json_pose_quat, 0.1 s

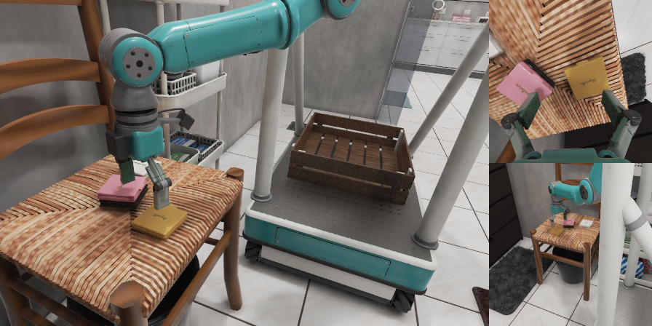R 796 -345 520, 0 0 -100, 35 94 0, 96. Camera 1163 -33 836, -84 -29 -47, -36 93 7
{"arm": {"position": [0.796, -0.345, 0.520], "rotation": [0.001, 0.178, 0.984, -0.002], "gripper": 0.096}}

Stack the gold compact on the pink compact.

{"arm": {"position": [0.801, -0.333, 0.518], "rotation": [0.000, 0.105, 0.994, -0.001]}}
